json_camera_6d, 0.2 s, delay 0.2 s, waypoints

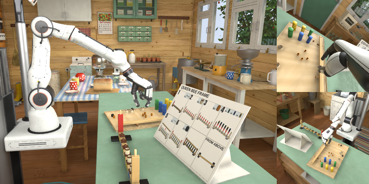R 23 71 1322, -1 98 22, 100 2 -5, 15, tips 21 41 176, 22 92 178, 9 61 105, -14 57 94, -30 56 84. Base. Camera 486, 1 -97 -23
{"arm": {"position": [0.023, 0.071, 1.322], "rotation": [0.054, -0.215, 0.975, 0.999, 0.023, -0.050], "gripper": 0.015, "thumb": [0.021, 0.041, 0.176], "index": [0.022, 0.092, 0.178], "middle": [0.009, 0.061, 0.105], "ring": [-0.014, 0.057, 0.094], "little": [-0.030, 0.056, 0.084]}, "base": [0.000, 0.000, 0.000]}

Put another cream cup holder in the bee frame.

{"arm": {"position": [0.033, 0.058, 1.422], "rotation": [0.057, -0.221, 0.974, 0.998, 0.023, -0.053], "gripper": 0.015, "thumb": [0.021, 0.041, 0.177], "index": [0.022, 0.092, 0.178], "middle": [0.009, 0.062, 0.105], "ring": [-0.014, 0.057, 0.094], "little": [-0.030, 0.056, 0.084]}, "base": [0.001, 0.001, 0.001]}
